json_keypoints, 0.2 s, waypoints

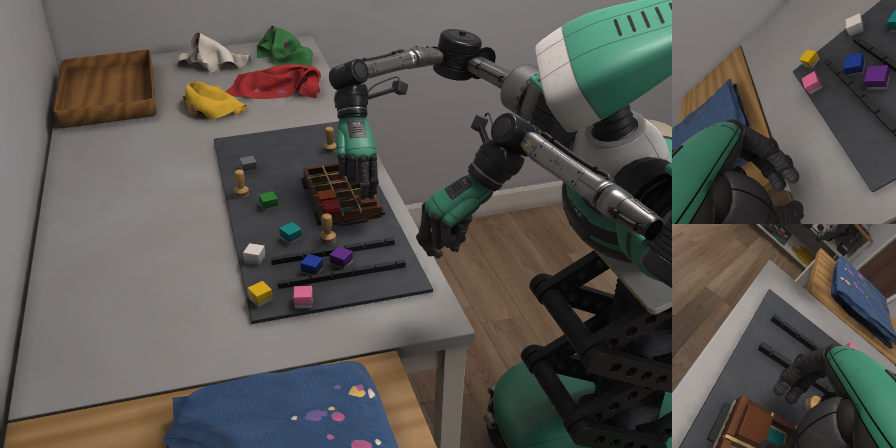R 514 -228 878, 3 2 -100, 10 99 3, 43, tips 15 18 125, 24 75 125, 7 75 125, -10 40 63, -22 40 58. L 463 94 942, -2 0 -100, -100 0 2, 15, tips 15 -32 125, 24 -62 126, 6 -62 125, -10 -40 66, -21 -39 59. Base. Camera 860 1093 1721, -17 -81 -56, -97 24 -4
{"right": {"points": [510.4, -230.8, 998.0, 511.2, -259.2, 877.3, 517.3, -196.8, 878.9], "thumb": [15.2, 17.6, 124.6], "index": [23.6, 75.4, 125.2], "middle": [6.6, 75.1, 125.4], "ring": [-9.9, 39.9, 63.5], "little": [-21.9, 39.6, 57.6]}, "left": {"points": [465.3, 93.3, 1062.0, 445.5, 93.7, 942.4, 480.6, 93.5, 941.7], "thumb": [14.7, -31.9, 124.6], "index": [23.7, -61.6, 125.6], "middle": [6.4, -62.3, 124.9], "ring": [-9.7, -40.3, 65.7], "little": [-21.3, -38.8, 59.4]}, "base": [0.0, 0.0, 0.000]}

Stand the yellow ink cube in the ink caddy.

{"right": {"points": [539.6, -205.3, 1022.4, 536.8, -233.2, 901.7, 550.7, -173.0, 903.3], "thumb": [15.1, 18.2, 124.6], "middle": [6.5, 75.2, 125.4], "ring": [-9.9, 39.9, 64.8], "little": [-21.8, 39.7, 58.7]}, "left": {"points": [465.3, 93.6, 1062.2, 445.4, 93.9, 942.5, 480.9, 93.7, 941.9], "thumb": [14.7, -32.2, 124.3], "index": [23.7, -61.8, 125.5], "middle": [6.3, -62.5, 124.9], "ring": [-10.3, -40.1, 65.5], "little": [-21.1, -38.8, 59.5]}}
